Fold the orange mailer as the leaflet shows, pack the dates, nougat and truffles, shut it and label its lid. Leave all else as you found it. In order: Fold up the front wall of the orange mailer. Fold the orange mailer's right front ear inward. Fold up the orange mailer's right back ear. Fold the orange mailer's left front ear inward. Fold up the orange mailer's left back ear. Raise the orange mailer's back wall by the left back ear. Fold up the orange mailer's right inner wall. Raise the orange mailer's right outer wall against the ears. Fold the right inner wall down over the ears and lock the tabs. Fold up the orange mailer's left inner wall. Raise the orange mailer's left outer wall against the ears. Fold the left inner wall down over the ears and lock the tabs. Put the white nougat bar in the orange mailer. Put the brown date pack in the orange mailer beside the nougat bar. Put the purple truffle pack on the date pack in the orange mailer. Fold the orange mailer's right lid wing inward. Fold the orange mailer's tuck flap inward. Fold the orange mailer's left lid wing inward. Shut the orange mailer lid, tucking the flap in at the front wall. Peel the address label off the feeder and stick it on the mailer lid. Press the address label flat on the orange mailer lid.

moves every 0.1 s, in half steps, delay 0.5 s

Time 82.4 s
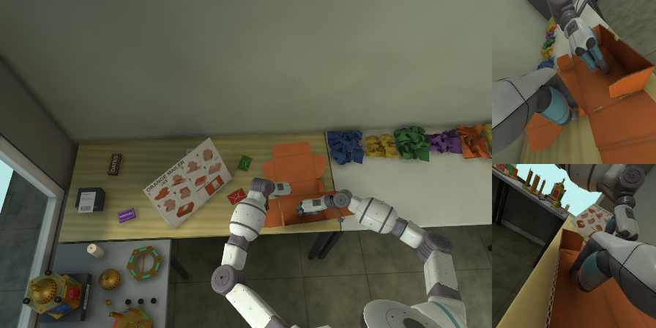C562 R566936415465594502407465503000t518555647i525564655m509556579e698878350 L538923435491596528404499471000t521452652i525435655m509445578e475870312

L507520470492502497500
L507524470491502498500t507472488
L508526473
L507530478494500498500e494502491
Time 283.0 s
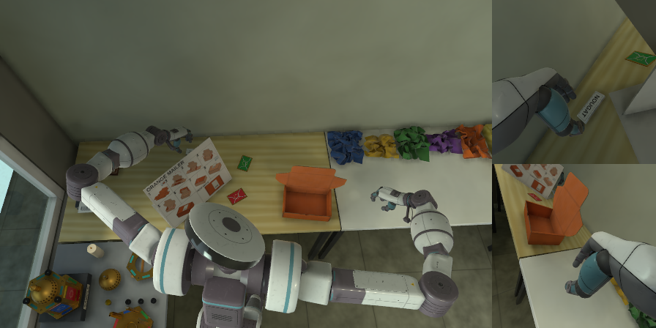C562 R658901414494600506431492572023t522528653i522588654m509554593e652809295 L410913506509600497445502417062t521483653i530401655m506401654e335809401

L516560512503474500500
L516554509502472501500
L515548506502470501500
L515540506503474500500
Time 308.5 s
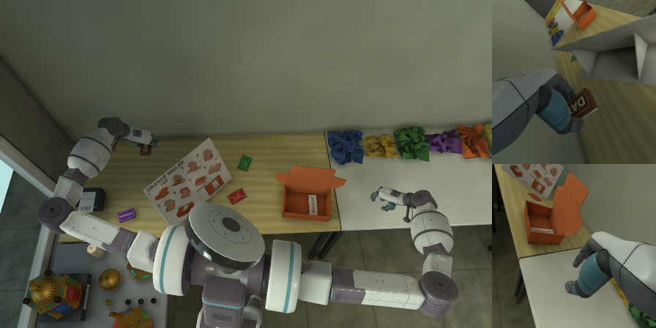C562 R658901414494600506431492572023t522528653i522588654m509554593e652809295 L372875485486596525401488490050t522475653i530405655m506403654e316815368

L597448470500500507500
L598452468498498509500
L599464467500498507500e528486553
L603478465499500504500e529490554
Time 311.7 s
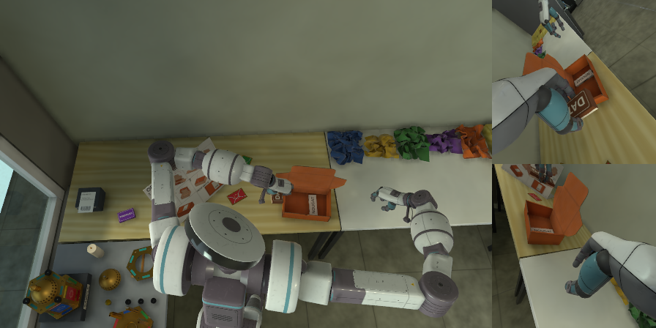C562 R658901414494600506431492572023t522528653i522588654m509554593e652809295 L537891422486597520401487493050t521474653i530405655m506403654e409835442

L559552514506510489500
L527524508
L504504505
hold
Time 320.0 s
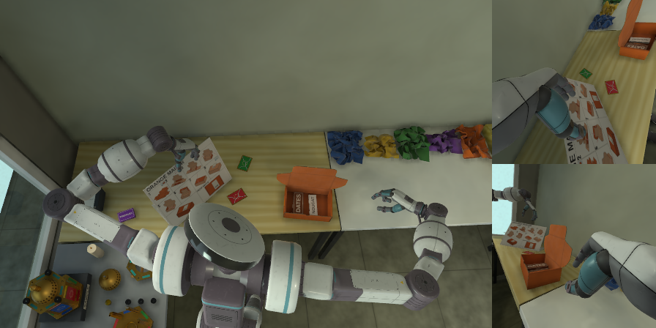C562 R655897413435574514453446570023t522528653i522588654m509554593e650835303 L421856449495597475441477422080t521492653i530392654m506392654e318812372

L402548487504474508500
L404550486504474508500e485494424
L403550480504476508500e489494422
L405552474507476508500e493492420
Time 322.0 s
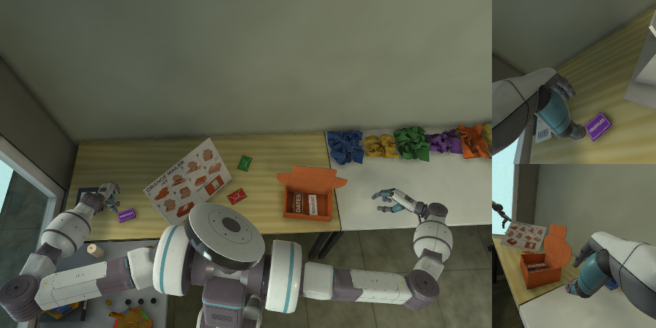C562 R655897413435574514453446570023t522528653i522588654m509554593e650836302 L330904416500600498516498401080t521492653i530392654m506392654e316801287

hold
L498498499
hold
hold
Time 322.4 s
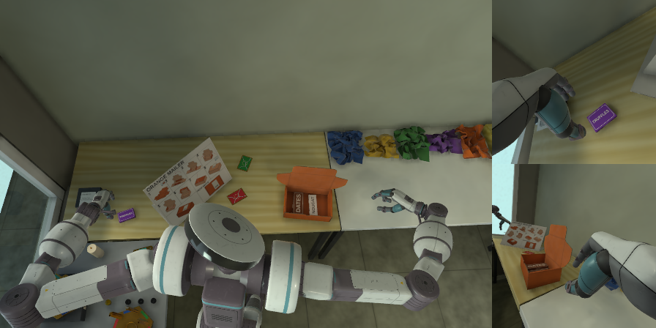C562 R655897413435574514453446570023t522528653i522588654m509554593e650836302 L326907413500600500519500402080t521492653i530392654m506392654e316801285

L503506500500498500500
L520530500500490500500
L540556500500482500500
L548572503500478500500e493582512
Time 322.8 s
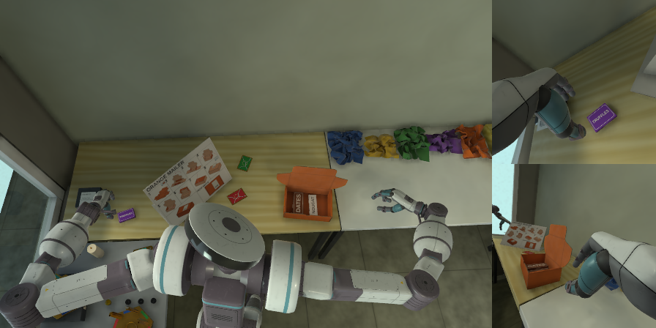C562 R655897413435574514453446570023t522528653i522588654m509554593e650836303 L326906413500600500519500402080t521492653i530392654m506392654e316801285

L545574503502478501500e494578518
L532572501502484501500e494556525
L520568500500492500500e494538525
L507558500
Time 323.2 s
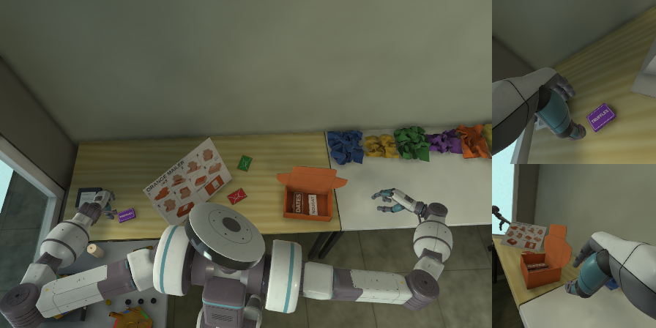C562 R655897413435574514453446570023t522528653i522588654m509554593e650836303 L329910413500600500523500403080t521492653i530392654m506392654e316807286

L503548500
L500536500
L500530497
L498516499
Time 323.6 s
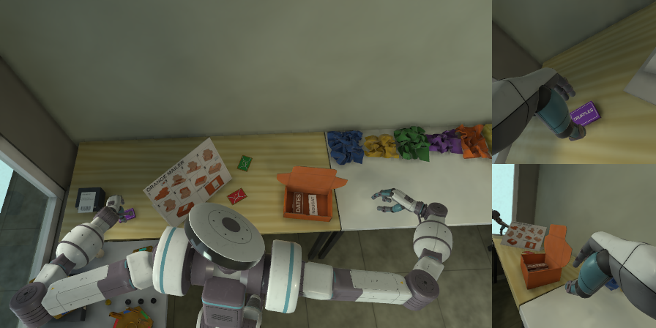C562 R655897413435575514453446570023t522528653i522588654m509554593e650836303 L337926413500600500536500407080t521492653i530392654m506392654e314820291

L500506500
hold
hold
Lt500498500i500502500m500502500
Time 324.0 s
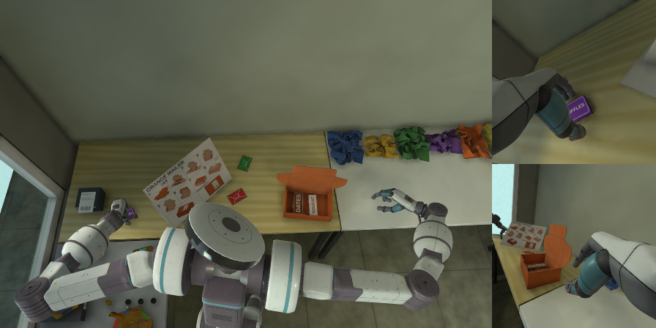C562 R655897413435575514453446570023t522528653i522588654m509554593e650836303 L337935413500600500536500407080t521492653i530392654m506392654e313823294

Lt500494500i500506500m500505500
hold
Li500506500m500505500
Lt500495500i500506500m500505500
hold
Lt500496500i500505500m500505500
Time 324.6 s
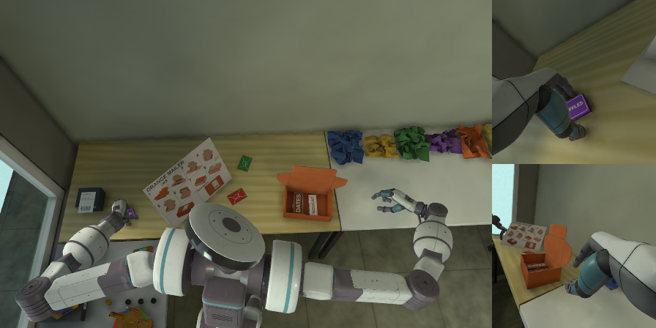C562 R655897413435574514453446570023t522528653i522588654m509554593e650836303 L337936413500600501537500407079t521492653i530393654m506392654e314823294

Lt500496500i500505500m500504500
Lt500496500i500505500m500504500
Lt500496500i500505500m500504500
Lt500495500i500505500m500504500
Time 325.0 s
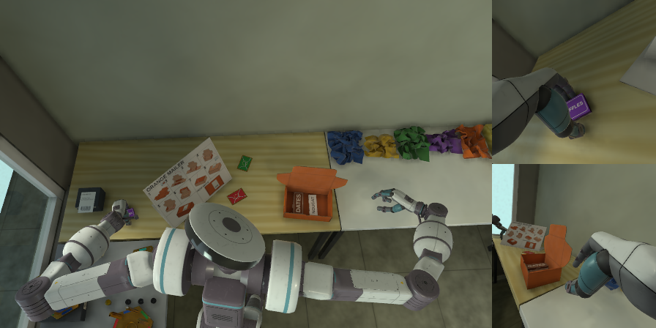C562 R655897413435574514453446570023t522528653i522588654m509554593e650836303 L337936413500600500537500407068t521487653i530398654m506399654e313823294

Li500505500m500504500
Lt500495500i500505500m500504500
Li500505500m500504500
Lt501500500i500505500m500499500
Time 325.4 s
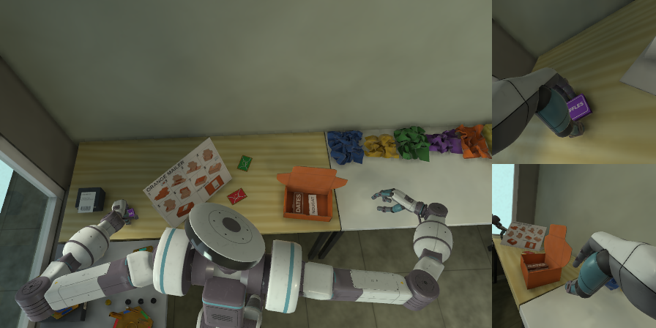C562 R655897413435574514453446570023t522528653i522588654m509554593e650836303 L337936413500600500537500407062t521484653i530400654m506404654e313823294

Li500505500m500499500
Li500505500
Li500505500
Li500505500
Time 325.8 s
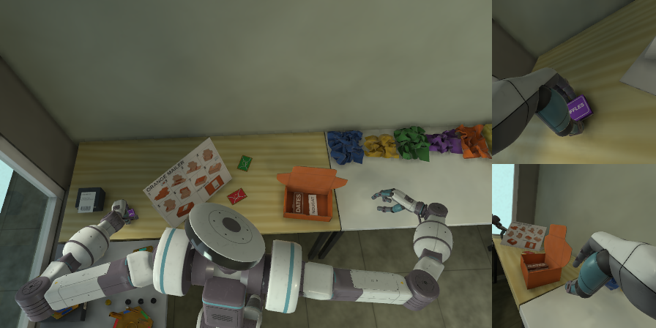C562 R655897413435574514453446570023t522528653i522588654m509554593e650836303 L337936413500600500537500407055t521481653i530403655m506408654e313823294

Li500506500
hold
Li500503500
Lt500494500i500504499m500501500
Lt500490499i500506499m500503500
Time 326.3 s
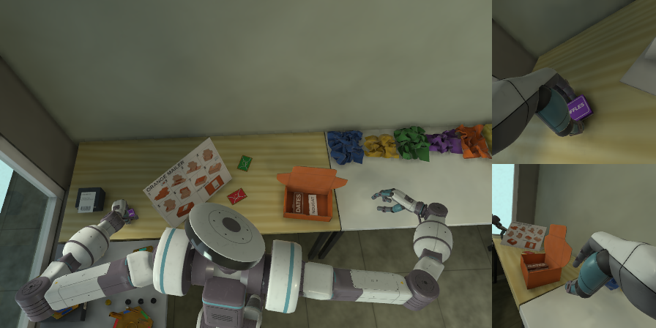C562 R655897413435574514453446570023t522528653i522588654m509554593e650836303 L337936414500600501537501407054t522482653i529408655m506407654e314823294

Lt500487498i500509498m500504499
hold
Lt501488498i500510498m500504499
Lt501488499
hold
L501500498
R499500502499500492500 L502482501
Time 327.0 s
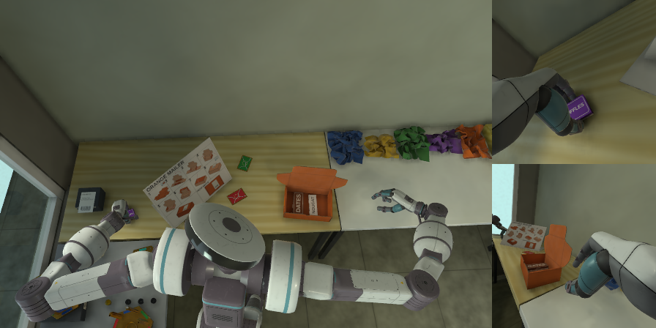C562 R655897413435574514453446570023t522528653i522588654m509554593e650836302 L337936414500600501537501407050t521479653i530408654m506409654e314823294

R499502502498500483500e503486490 L502460504499502502500
R500500500497500480500 L502444507e502482487
R501504498497500480500e502480484 L505440506499502502500e501480488
R503500500498500479500e504476485 L516426522498506503500e496474505
R501504498497500480500e502476487 L526414539495512504500e492470524
R502502501497500480500e503468490 L532406551494516505500e491476536
R503502502497500480500e503466490 L533406552494516505500
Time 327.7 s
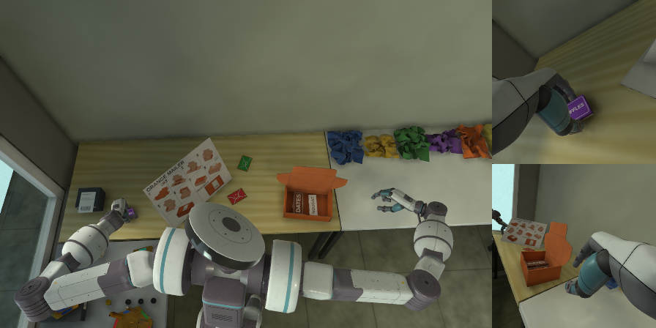C562 R655897414440579513449450570023t522528653i522588654m509554593e651833301 L337931414500600500536500407050t521479653i530409654m506409654e314820293

R502502501497500480500e503470490 L533408549495514506500
R500502500497500480500 L533410547495514506500
R500504497497500480500 L533412547495514506500
R502502501497500480500 L533408552495516506500
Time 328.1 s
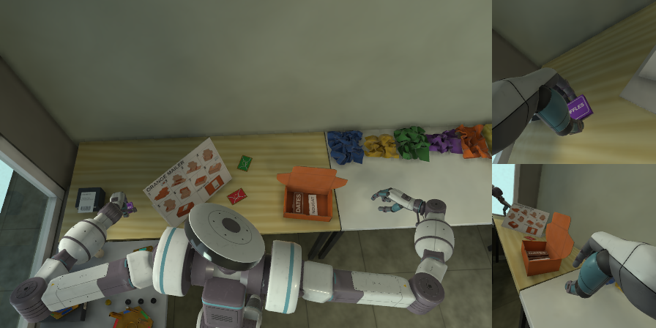C562 R656898413452587511443459571023t522528653i522588654m509554593e651828298 L341915419498600498530499405050t521479653i530409654m506409654e313815296

R502504501497500480500 L535406553494516505500e490500560
R502504501498500479500 L536406552494516505500e493504567
R500502500500500480500 L543410549494518505500e493502570
R500502500499500482500 L555416543494520505500
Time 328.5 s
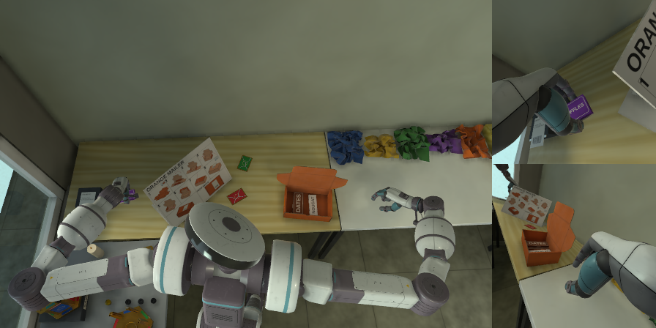C562 R657899413465593509437469572023t522528653i522588654m509554593e652823296 L348896429493600495520497402050t521479653i530409654m506409654e311813304

R501504498497500480500 L573426537490524503500
R502500501497500480500 L586436532489528502500
R500504500498500486500 L596452524487530500500
L604462518486530499500
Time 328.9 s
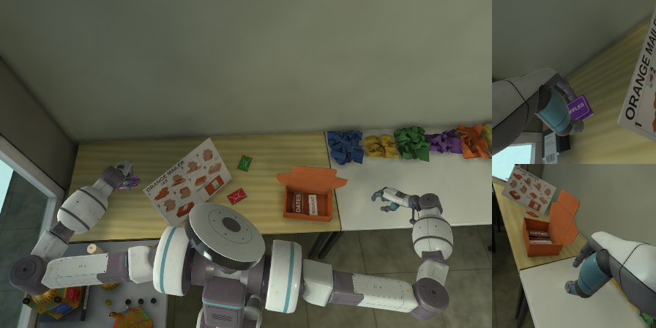C562 R658900414479598508433480572023t522528653i522588654m509554593e651826292 L355876440488599492509493401050t521479653i530409654m506409654e309813318

L608468513486532499500
L608470513486532499500
L609470511486532499500
L609470511485532496500e530482604
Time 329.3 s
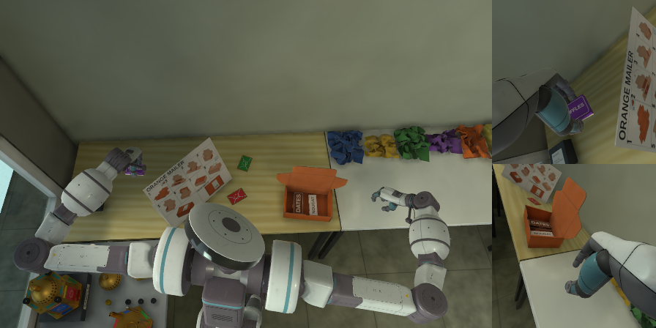C562 R658901413493600506432491572023t522528653i522588654m509554593e650828289 L370861446484598488491487401050t521479653i530409654m506409654e309811336

L610478507487532498500
R500500500 L610486502490530497500
L612506494491528496500
L610512487494526495500e540494580
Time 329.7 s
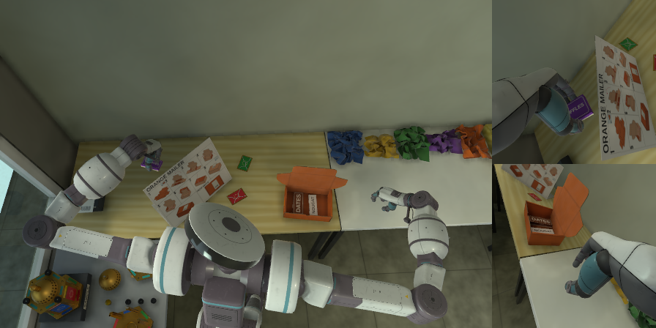C562 R658901414494600506431492572023t522528653i522588654m509554593e650828289 L393854449481597483469477408050t521479653i530409654m506409654e313810359

L606524482495524494500e540492570
Re500502500 L603532479498522493500
L602534476498520493500
L602542474498520493500e547510567
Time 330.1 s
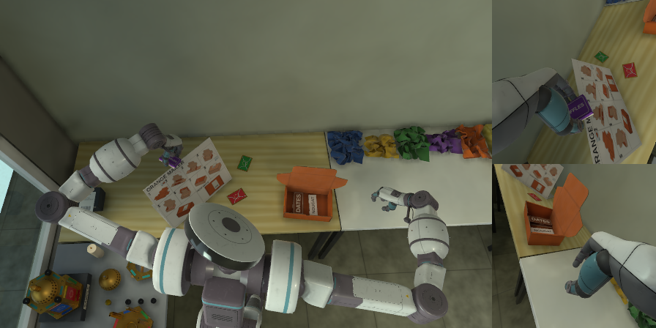C562 R658901414494600506431492572023t522528653i522588654m509554593e650828290 L416851450477595479448470420050t521479653i530409654m506409654e321807379

L604534478498520493500e550506567
L602536476498522493500e557510567
L602538476498522493500e560516567
L602536476499520492500e564518565
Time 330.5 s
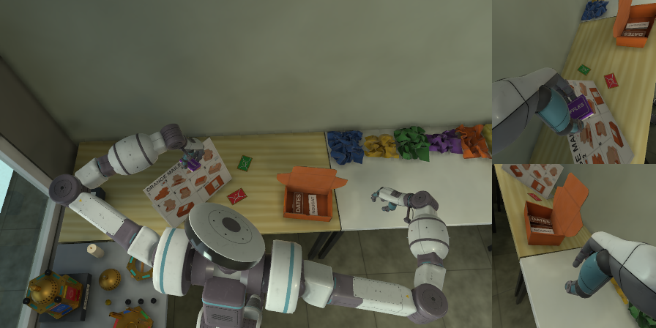C562 R658900414494600506431491572023t522528653i522588654m509554593e650828290 L438856446477595480434469431050t521479653i530409654m506409654e330807394

L602538476498520493500e568520566
L602538476498522493500e574522565
L602538476498522493500e577524560
L602538476498520493500e580526557
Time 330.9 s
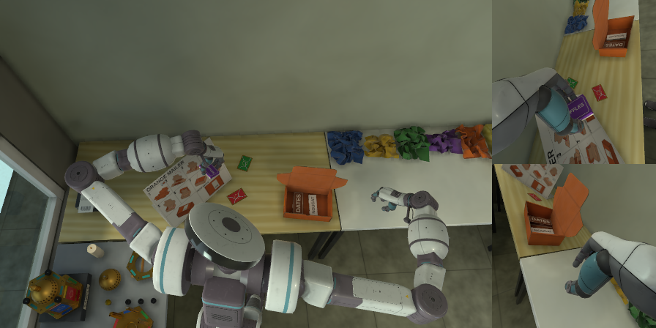C562 R658901414494600506431491572023t522528653i522588654m509554593e650828289 L459864441477596481423471443050t521479653i530409654m506409654e342809409

L602534476500520493500e585526553
L601540475499522494500e587532550
L602536476498522493500e591532545
L602536476498520493500e590532540
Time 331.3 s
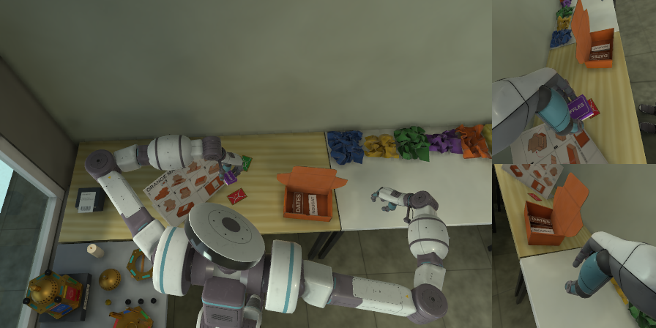C562 R658901414494600506431492572023t522528653i522588654m509554593e650828289 L481872436478596483414473456050t521479653i530409654m506409654e358813423

L601540478500520493500e591534535
L600542480502520491500t502488498i500509499m500504499e589536528
L599546481503520490500e585540523
L598548486507518488500e581542518
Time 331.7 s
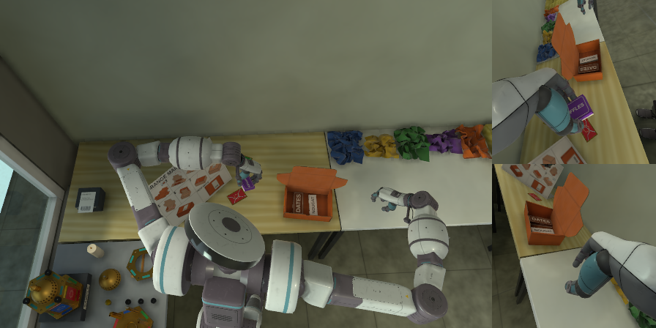C562 R658901414494600506431492572023t522528653i522588654m509554593e650828289 L502879431479597485408476470050t521479653i530409654m506409654e377819434

L596554489510516487500e578544513
L593554492511514486500e572544507
L592556494511514486500e572546501
L594556495511514486500e571548498
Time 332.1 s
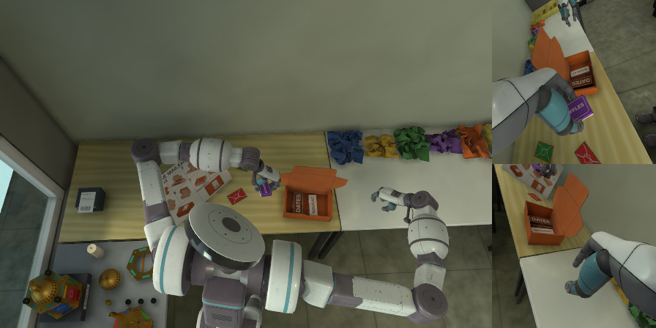C562 R658901414494600506431492572023t522528653i522588654m509554593e650828289 L524887426482598487403480484050t522479653i530409655m506409654e396826440

L594558495512516484500e571550495
L589556494512516484500e568548493
L561538498508510489500
L524516501
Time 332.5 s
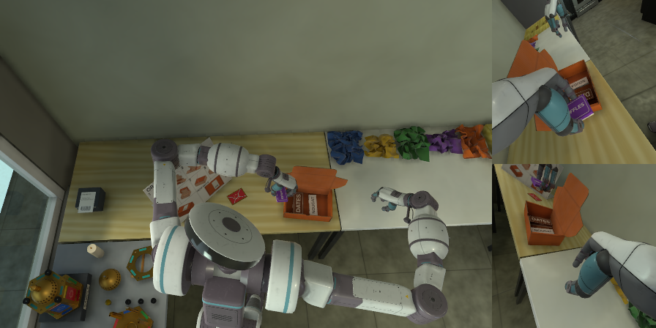C562 R658901414494600506431491572023t522528653i522588654m509554593e650828289 L544898424489599495401489495050t522479653i530409655m506409654e413835442

L500502503
hold
hold
hold
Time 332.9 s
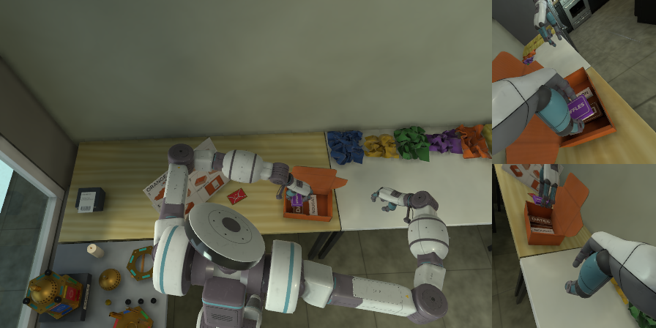C562 R658901414494600506431491572023t522528653i522588654m509554593e650828289 L564910423499600502400499505050t522479653i530409655m506409654e427844441

hold
R502502501 L502502501
hold
hold
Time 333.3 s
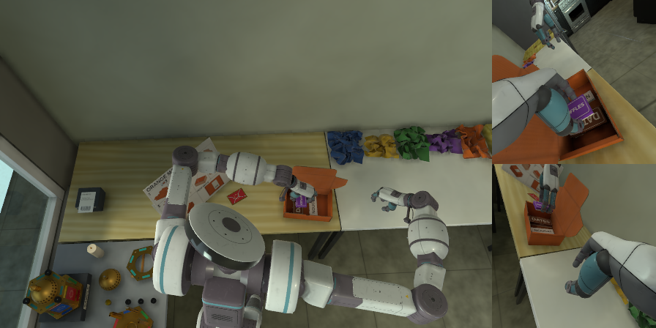C562 R658900413494600506431491572023t522528653i522588654m509554593e650828289 L565910423500600503400500506050t522479653i530409655m506409654e427844441

hold
L499526502
L499554502
R500502500 L500568500
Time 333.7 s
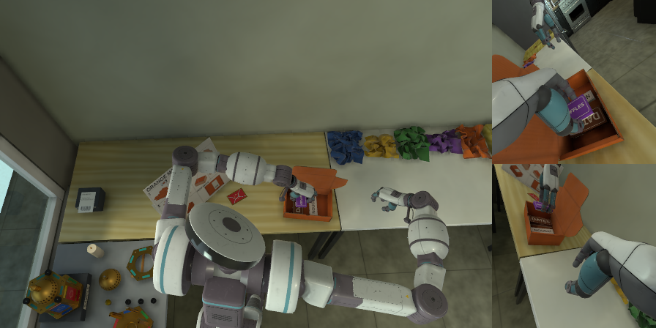C562 R659901414494600506431491572023t522528653i522588654m509554593e650828290 L565911423500600503400500506050t522479653i530409655m506409654e427844441

L502558501
L500550500498500499500e503522492
L500542500
L500532500
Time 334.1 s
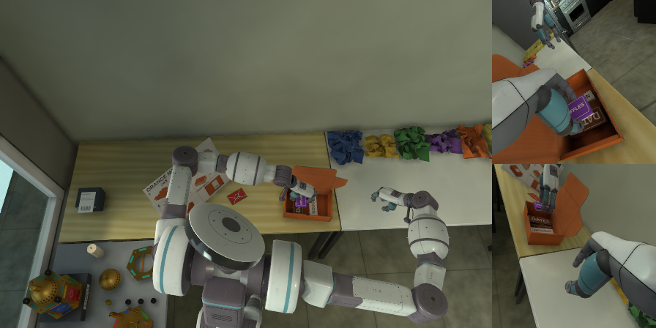C562 R658901414494600506431491572023t522528653i522588654m509554593e650828290 L565914423500600503400500506050t522479653i530409655m506409654e427848440

L500524500
L500512500500500500500
hold
hold
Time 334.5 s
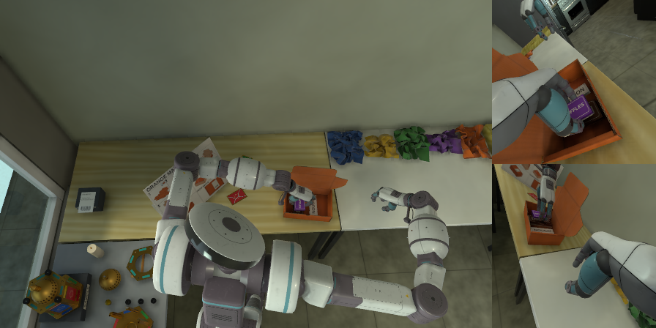C562 R659901414494600506431491572023t522528653i522588654m509554593e650828290 L565926423500600502400500505050t522479653i530409655m506409654e427853438

R500496530496504502500 Lt500494500i500504500m500502500
R504488558492508504500 Lt500501500i500501500m500500501
R507480575492512504500e514374602 Li500499500m500499500
R507486575492512504500e502392604
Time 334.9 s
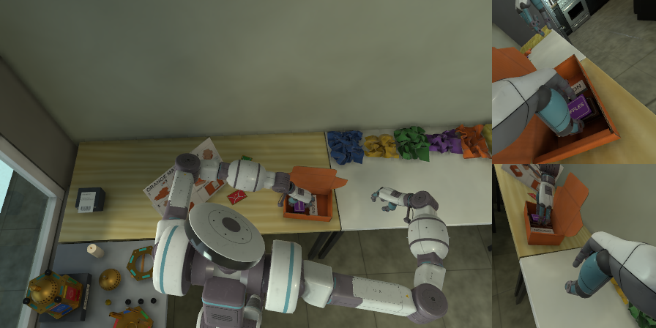C562 R658901414494600506431491572023t522528653i522588654m509554593e650828290 L565930423501600502400500505050t522479653i530409655m506409654e428855438

R504488575492512504500e497420608 Lt501500500i500499500m500499499e502506501
R506482579492512504500e492448601 Lt500501500i500499500m500498500e501502498
R505480584494512505500e489472592 L502486501500500500500t500505500i500495500m500494500e498496496
R503486582492512504500e488490586 L501474498t499506500i500492500m500493501e499480504
